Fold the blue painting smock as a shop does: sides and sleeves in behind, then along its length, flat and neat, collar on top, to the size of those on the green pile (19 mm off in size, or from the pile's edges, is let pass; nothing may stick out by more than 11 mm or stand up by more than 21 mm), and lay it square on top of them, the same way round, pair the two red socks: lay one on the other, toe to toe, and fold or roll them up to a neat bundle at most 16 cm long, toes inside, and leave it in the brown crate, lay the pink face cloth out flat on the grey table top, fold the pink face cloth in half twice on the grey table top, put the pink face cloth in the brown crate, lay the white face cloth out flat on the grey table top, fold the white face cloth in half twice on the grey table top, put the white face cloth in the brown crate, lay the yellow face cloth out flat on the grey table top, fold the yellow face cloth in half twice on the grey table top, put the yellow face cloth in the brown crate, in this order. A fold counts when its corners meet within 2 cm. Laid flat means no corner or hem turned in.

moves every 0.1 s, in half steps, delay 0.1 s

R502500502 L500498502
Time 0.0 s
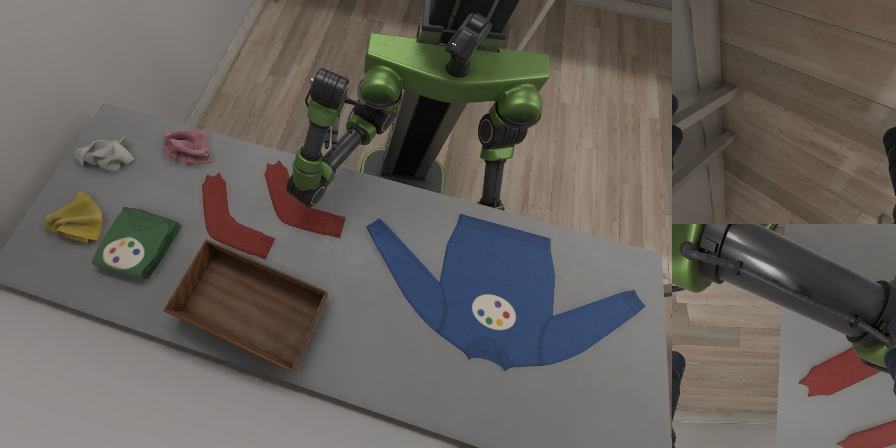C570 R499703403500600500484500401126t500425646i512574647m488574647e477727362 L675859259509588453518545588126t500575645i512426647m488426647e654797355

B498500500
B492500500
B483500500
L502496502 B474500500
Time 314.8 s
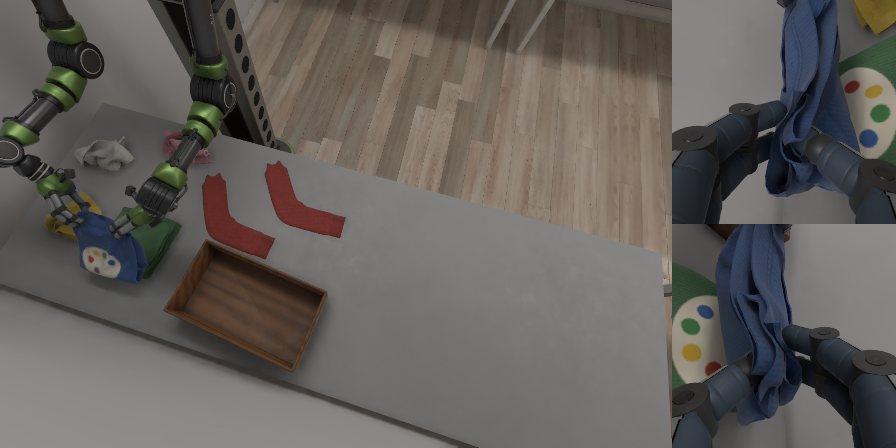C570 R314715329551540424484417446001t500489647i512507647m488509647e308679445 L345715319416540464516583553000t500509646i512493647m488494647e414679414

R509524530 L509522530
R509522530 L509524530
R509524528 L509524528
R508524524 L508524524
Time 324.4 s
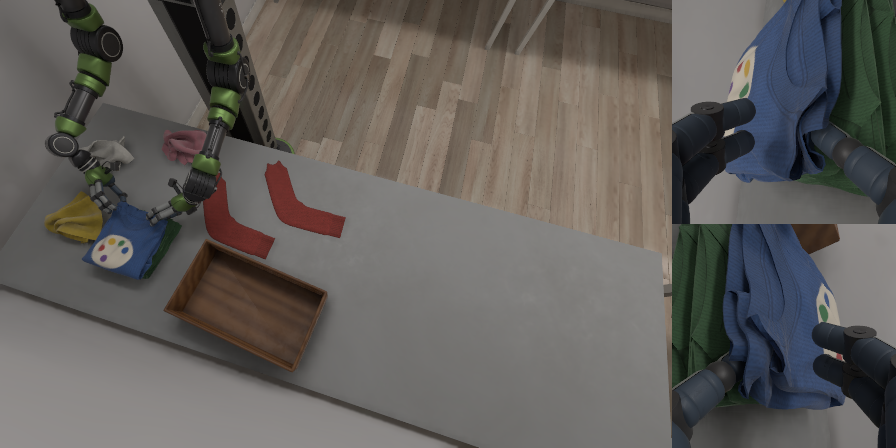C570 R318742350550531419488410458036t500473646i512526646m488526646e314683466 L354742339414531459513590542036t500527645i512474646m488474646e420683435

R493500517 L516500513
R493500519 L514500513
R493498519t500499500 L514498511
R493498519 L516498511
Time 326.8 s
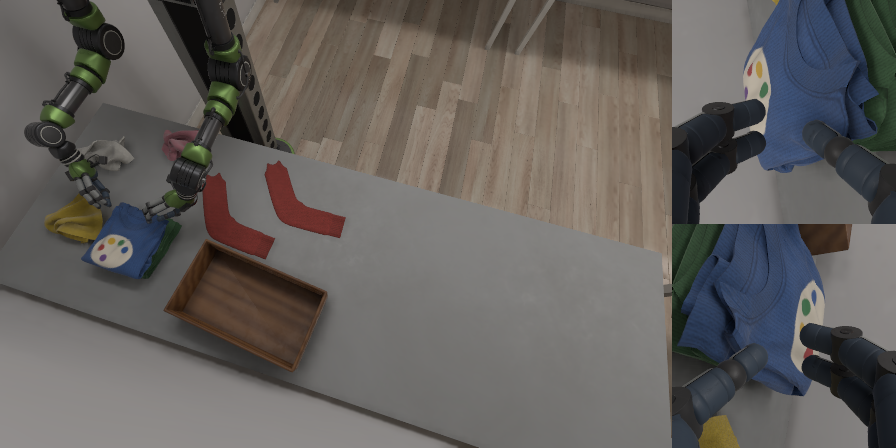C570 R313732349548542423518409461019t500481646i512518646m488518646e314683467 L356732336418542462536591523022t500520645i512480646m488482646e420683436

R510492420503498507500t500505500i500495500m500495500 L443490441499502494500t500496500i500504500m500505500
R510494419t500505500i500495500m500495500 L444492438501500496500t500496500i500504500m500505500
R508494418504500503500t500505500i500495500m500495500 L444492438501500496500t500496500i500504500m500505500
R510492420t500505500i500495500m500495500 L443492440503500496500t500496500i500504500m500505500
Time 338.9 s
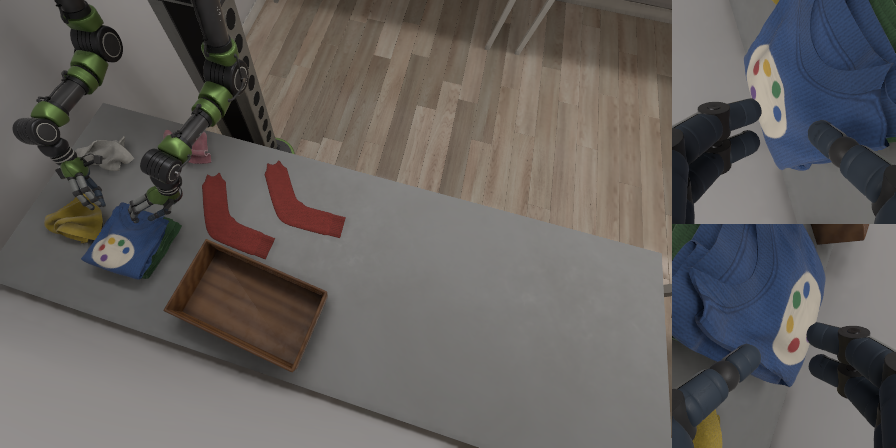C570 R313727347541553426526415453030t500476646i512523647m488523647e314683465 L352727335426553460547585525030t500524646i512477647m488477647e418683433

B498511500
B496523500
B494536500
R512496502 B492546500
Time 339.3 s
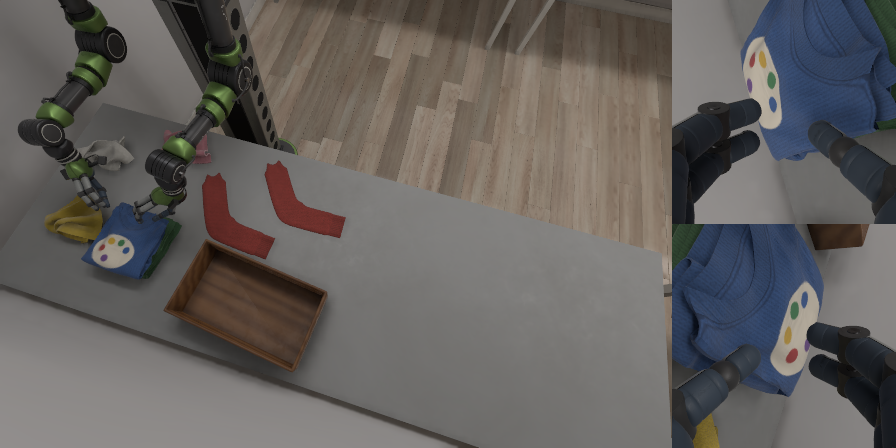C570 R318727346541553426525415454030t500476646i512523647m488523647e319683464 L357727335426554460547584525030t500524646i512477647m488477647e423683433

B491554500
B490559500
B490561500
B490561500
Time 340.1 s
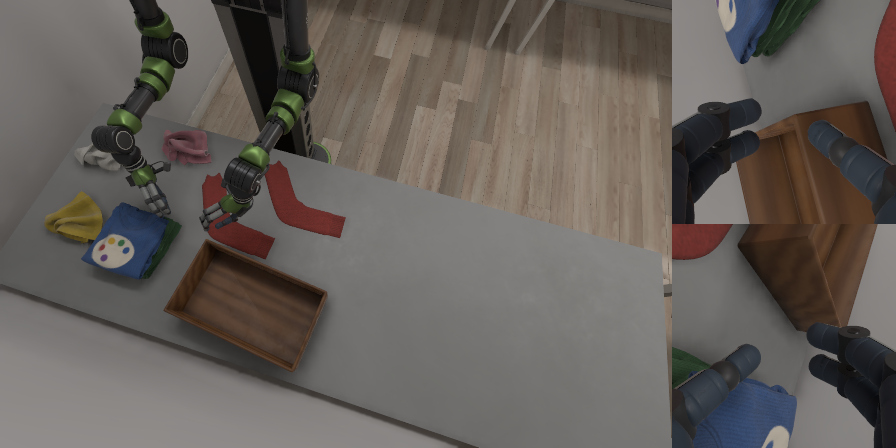C570 R372727340540553426526415453030t500476646i512523647m488523647e372683458 L411727328425553460547585525030t500524646i512477647m488477647e476683426

B496524500
B498511500
hold
hold
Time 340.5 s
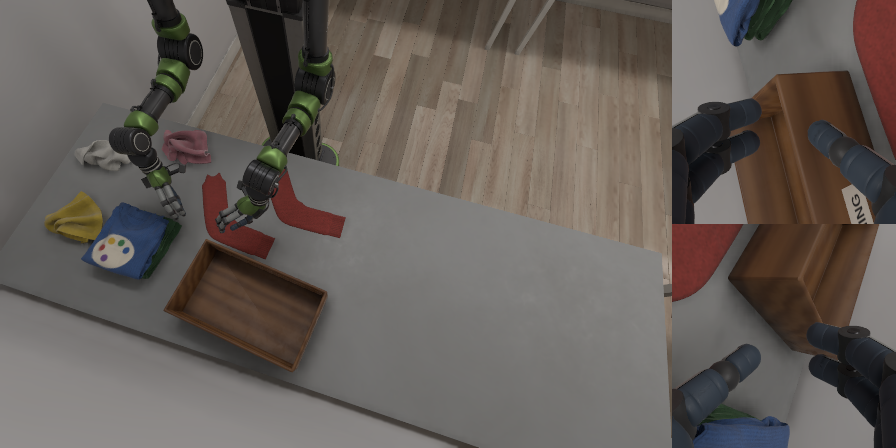C570 R378727339540553426526415453030t500476646i512523647m488523647e379683457 L417727328425553460547585525030t500524646i512477647m488477647e483683425

hold
hold
R508498501500500500500
hold
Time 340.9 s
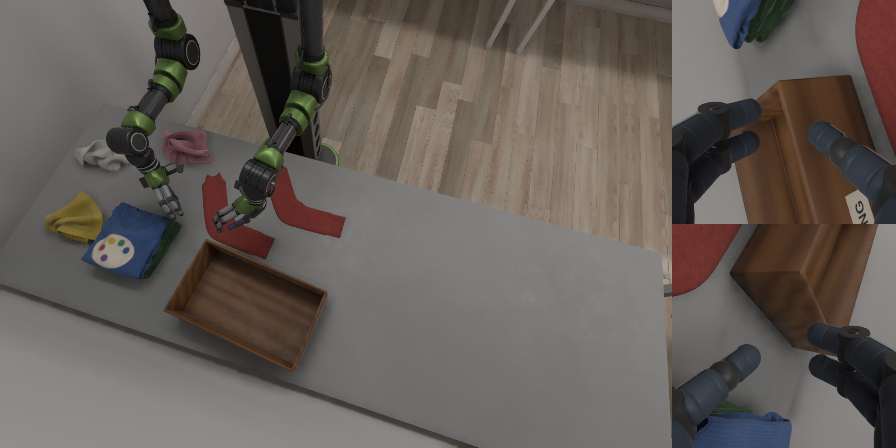C570 R377727340541553426526415453030t500476646i512523647m488523647e378683457 L416727328426553460547585525030t500524646i512477647m488477647e483683426

hold
hold
hold
R502500514507512495500t500501500i500499500m500499500 L504500501497504491500t500498500i500501500m500501500
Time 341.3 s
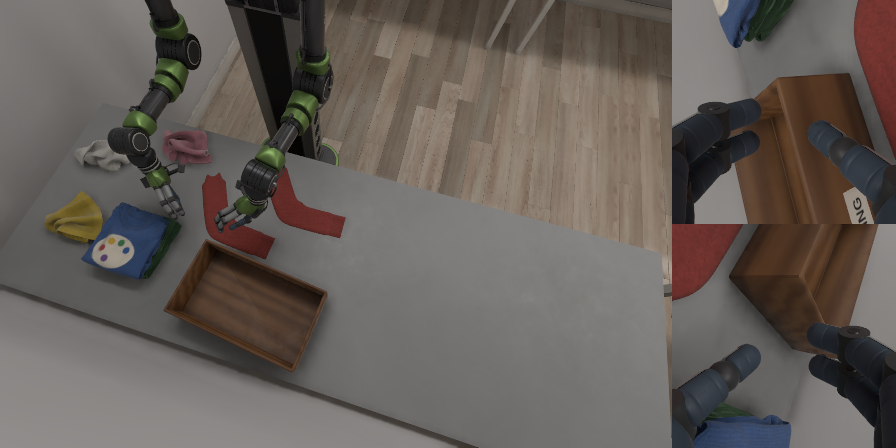C570 R378727339541553426525415453030t500476646i512523647m488523647e379683457 L416727328426553460547585525030t500524646i512477647m488477647e483683426

R506500525514526492500t500505499i500496499m500496499 L512500500497508483500t500494498i500504499m500504499
R508502534518534489500t500503500i500497500m500497500 L516500499494510477500t500496500i500503500m500503500
R508502534520536489500t500505499i500496499m500496499 L516500499494512475500t500494498i500505499m500504499
R506502534520536487500t500500501i500499500m500499500 L514500498494512475500t500489496i500509497m500509497
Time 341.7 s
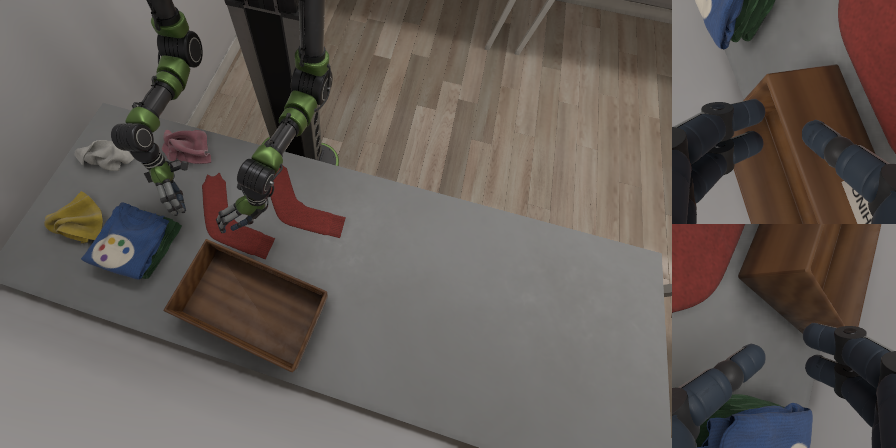C570 R378727344532557425514419444024t500479645i512520646m488521646e379683460 L418727328429560462556580521023t500520645i512480646m488480646e482683425

R506502534520536487500t500499500 L515500496494512475500t500498500i500501500m500501500
R506504534520538487500 L515502496494512475500t500495499i500504499m500504499
R506502534520536487500 L514502498494510475500t500507503i500496502m500496502
R506502534520536487500 L514502500494510475500
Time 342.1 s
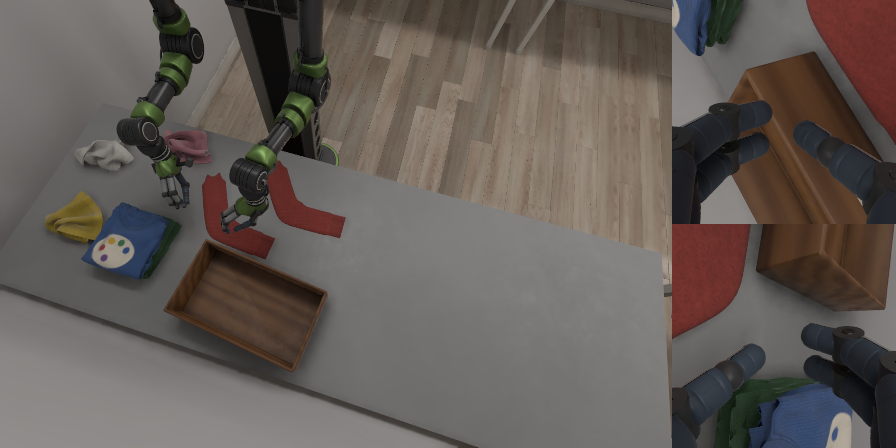C570 R379728349519565427493426433023t500479645i512519646m488520646e380684463 L421728327437569465570571514013t500514644i512484645m488484645e481683423

R506502534518536487500 L514502498494512475500
R508502534518536487500 L514502498494512475500
R506502534520536487500 L514502498494512475500
R507502532520536487500 L514502498494510475500
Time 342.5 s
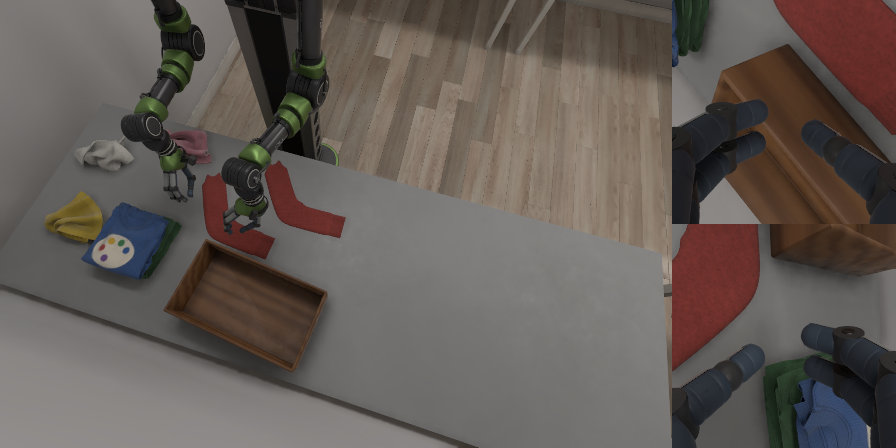C570 R380729355508573432472436428024t500479645i512519646m488520646e381684466 L424729326446577467581559506022t500520646i512481646m488481646e480682421

R507502532520536487500 L516502499494510475500
R507502532520536487500 L516502499494512475500
R506502534520536487500 L514502498494512475500
R506502534520536487500 L514502498494512475500
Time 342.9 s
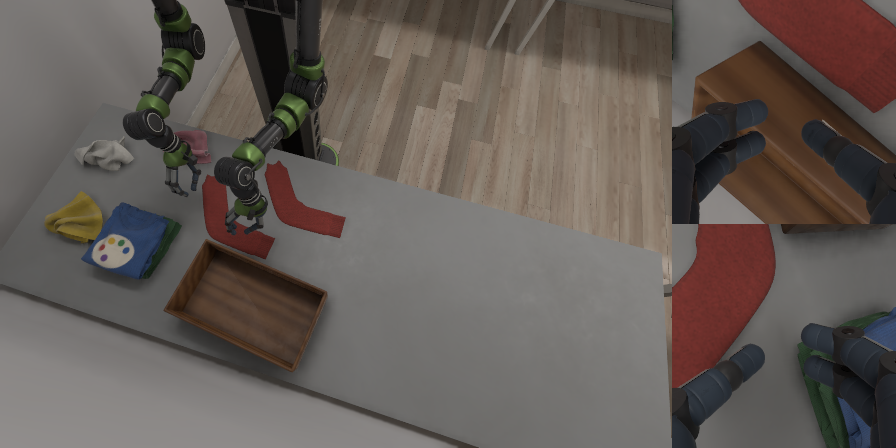C570 R380730361500581441451449430024t500479645i512519646m488520646e381684467 L427730326456584467589546498022t500520646i512481647m488481646e478682420

R506504534520536489500 L514504498496512475500
R506510534522534490500 L514508498502514476500
R508516536524532488500 L516516499508516477500
R508520538524532488500 L516520499512518478500
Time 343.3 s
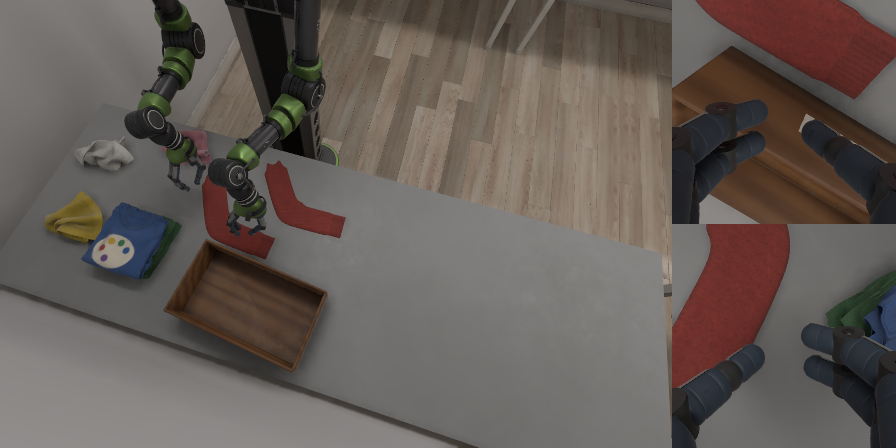C570 R381732368493589455431463438024t500479645i512519646m488520646e381684468 L430731326468590471595530489022t500520646i512481647m488481646e476681417

R510522538524532488500 L516522499512520478500
R510522538526530488500 L516522501514520478500
R509522540526530488500 L516522501514520476500
R507522540526530488500 L514522500514520476500
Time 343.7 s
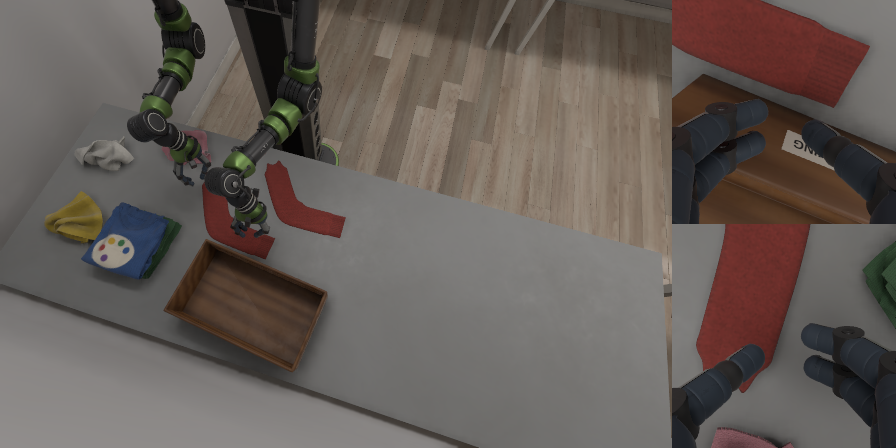C570 R383735374493595469419476446024t500479645i512519646m488520646e381684468 L433735325477595481596520480022t500520646i512481647m488481646e474680414

R509524540526530488500 L514522498514520478500
R508522538524530488500 L514522498514520478500
R508522538524532488500 L516522501514520478500
R508522538526532488500 L516522501512520478500
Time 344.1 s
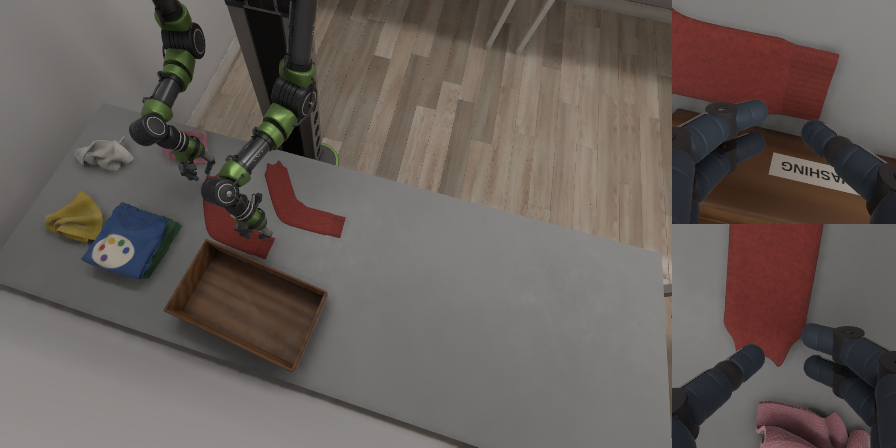C570 R384740382496599488408492462024t500479645i512519646m488520646e381684468 L436740325490599494595507468022t500520646i512481647m488481646e470678408

R508522536524530490500 L514522500512518480500
R506516525517520493500 L510514500509512485500
hold
L502500502500502498500
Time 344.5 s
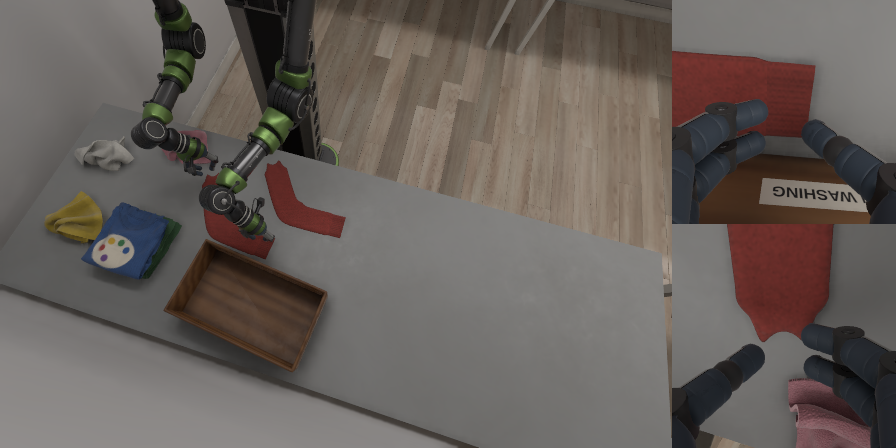C570 R385743387500600500403500475024t500479645i512519646m488520646e381684468 L438743325500600500592500461022t500520646i512481647m488481646e468677405

R502498502
hold
R502502502 L500502500
R500522500 L498522498500498500500
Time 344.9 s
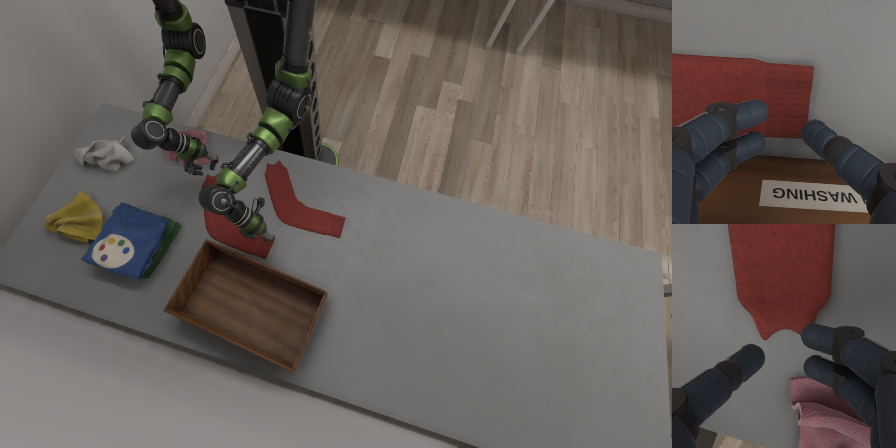C570 R385743387500600500403500475024t500479645i512519646m488520646e381684468 L438743325500600500592500460022t500520646i512481647m488481646e468677405

R498544500 L497542495500496500500
R498558498 L495558493500496500500
R498560498 L495560491500496500500
R498548500 L497548495
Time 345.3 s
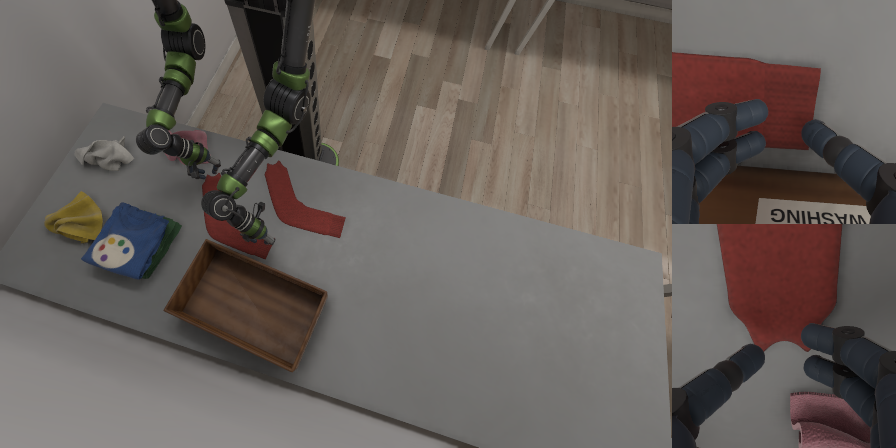C570 R385751387500600501403500475024t500479645i512519646m488520646e381684467 L437751324500600500593500462022t500520646i512481647m488481646e466676403

R500532500 L498532500
R500522502 L500520502
R502518502 L502518502
R502518502 L502516502
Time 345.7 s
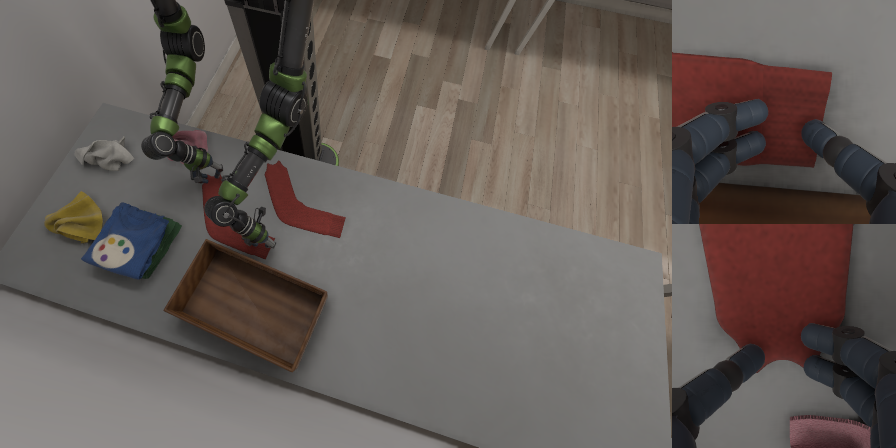C570 R385758387500600500403500475024t500479645i512519646m488520646e381684466 L437757324500600500593500463022t500520646i512481647m488481646e464674399

R502516500 L502516500
R500512500 L500510500
hold
hold
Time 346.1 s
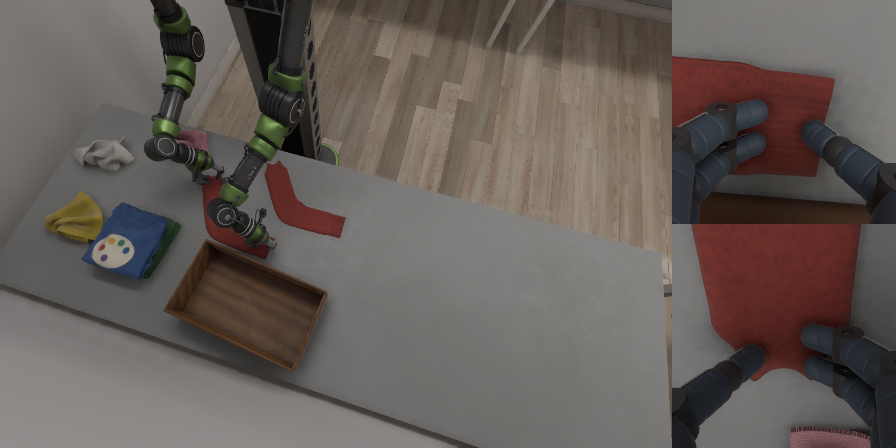C570 R385760387500600500403500475024t500479645i512519646m488520646e380684465 L437760323500600500593500463022t500520645i512481647m488481646e464673398

Ri500501501
Rm500500501
Rt500502501i500498501m500498501 Lt500497500i500503500m500503500
Rt500504500i500496500m500496500 L499502504t500495500i500505500m500505500
Ri500496500m500495500 L497502504
Rt500505500i500495500m500495500 L495502505t500495500i500505500m500505500
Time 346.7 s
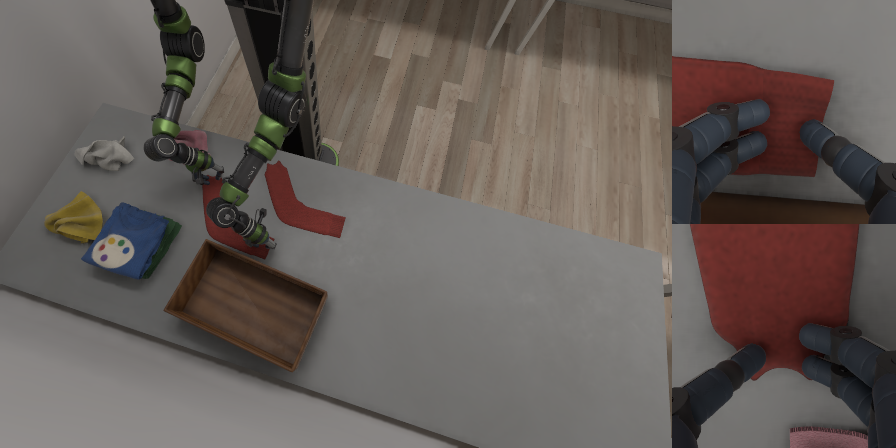C570 R385760386500600500403500475021t500480646i512518647m488518647e380684465 L437760323500600500593500463018t500518645i512483647m488483646e464673398

Rt500505500i500496500m500495500 L493502505t500495500i500505500m500505500
R501502504i500496500m500495500 L493502507i500505500
Rt500505500i500496500m500495500 L493502507t500496500i500505500m500504500
Rt500504500i500496500m500496500 L495502507t500496500i500505500m500504500
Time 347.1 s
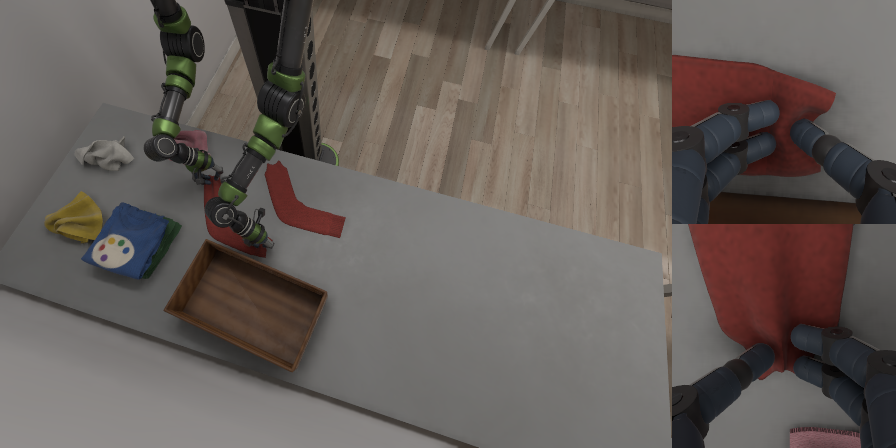C570 R385760386500600500403500475010t500486645i512513646m488512646e380684465 L436760324500600500593500463006t500512645i512489646m488489646e463673398

Rt500504500i500496500m500496500 L495502505t500496500i500504500m500504500
Rt500504500i500496500m500496500 L495502505t500496500i500504500m500504500
Rt500504500i500496500m500496500 L495502505t500495500i500505500m500504500
Rt500504500i500496500m500495500 Lt500495500i500505500m500504500
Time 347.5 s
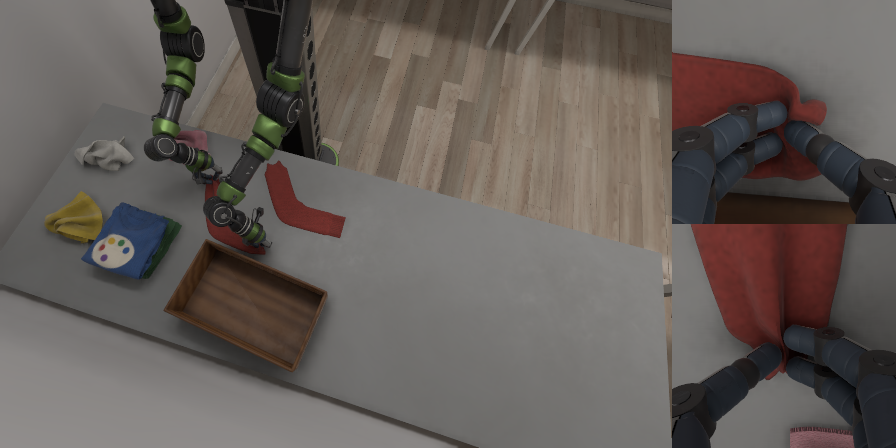C570 R385760387500600500403500475001t500490645i512508646m488508646e380684465 L434760324500600500593500463000t500509645i512493647m488493646e462673398

Rt500505500i500496500m500495500 Lt500500499i500506500m500505500
Rt500505500i500495500m500495500 Lt500500499m500506499
Rt500500499i500495500m500494500 Lt500494498i500505498m500504499
Rt500500499i500494499m500498499 Lt500484493i500511494m500510495
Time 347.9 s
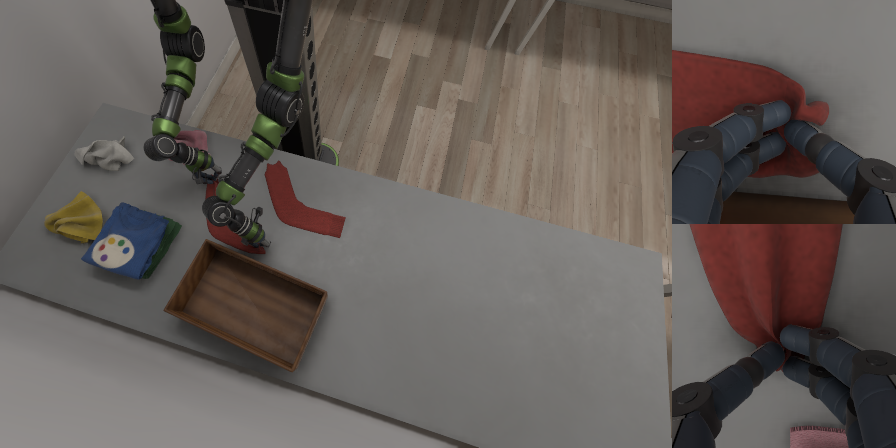C570 R385760387500600500403500475000t500492647i512506648m488505648e380684465 L434760324500600500593500463000t500510646i512497648m488496647e462673398

Rt500512495i500492496m500491496 Lt500475487i500517490m500516491
Rt500522489i500486492m500485491 Lt500472483i500521487m500520488
Rt500530483i500480488m500479488 Li500521488
Ri500480489 Lm500519489
hold
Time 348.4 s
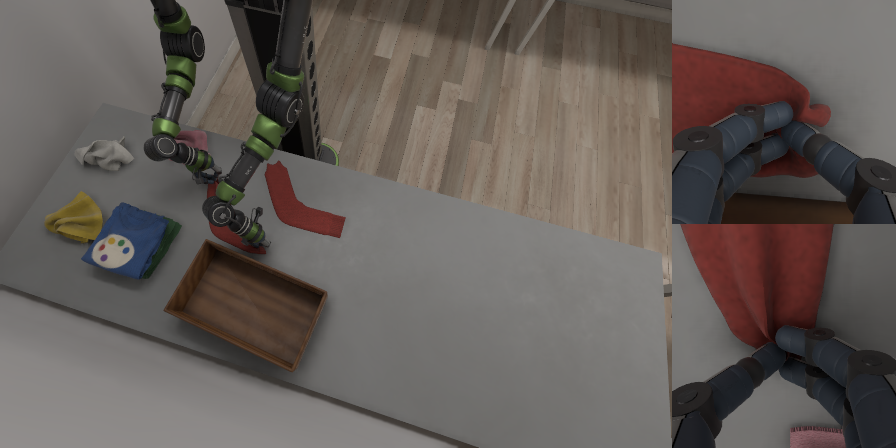C570 R385760387500600500403500475000t500493646i512504646m488503647e380684465 L434760324500600500593500463000t500507645i512497647m488496646e462673398

hold
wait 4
R500490502 L502490502
R498480502 L500478502
R498470500 L500470502t500475485
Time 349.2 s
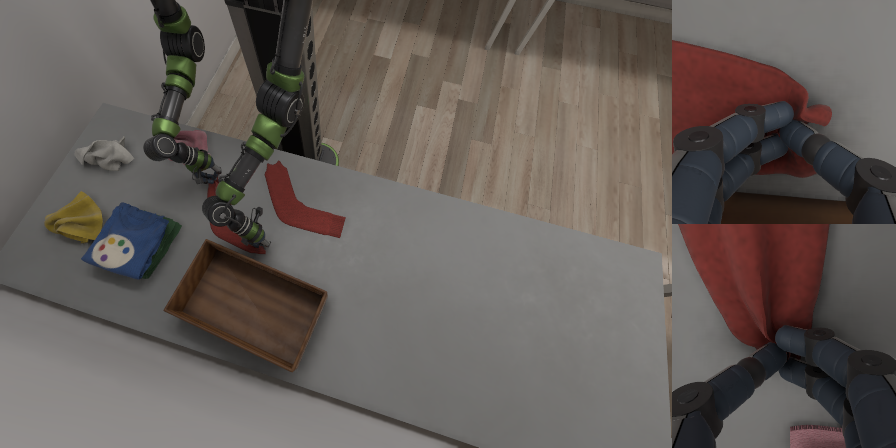C570 R385759387500600500403500475000t500493646i512504646m488503647e380684465 L434759324500600500593500463000t500506644i512497647m488496646e462673398

R498466500 L498466500
R498464500 L498466500
R498464500 L498464500
R502458502494500501500 L502458502494498501500
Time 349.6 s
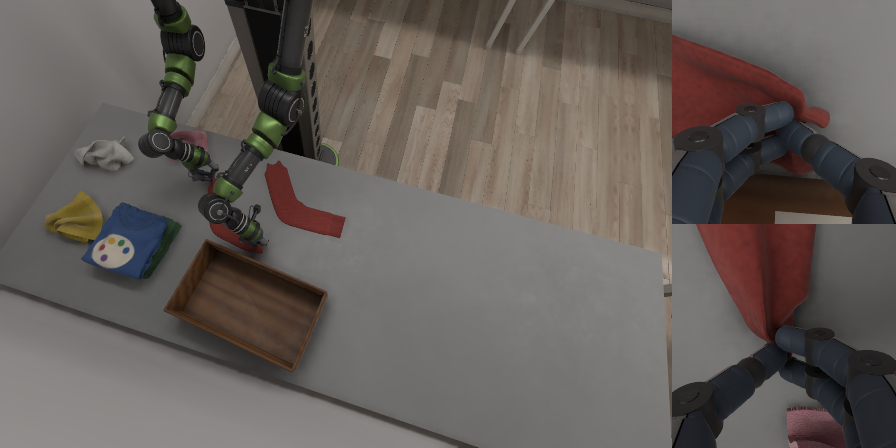C570 R384753386500600500403500475000t500493646i512504646m488503646e381684466 L434753324500600500593500463000t500505644i512497647m488496646e463674400

R505452505487500504500 L505450505489498504500
R508446510483500505500 L508446510487500504500
R508444510483500505500 L508442510487500504500
R508444510483500505500 L508444510485500504500
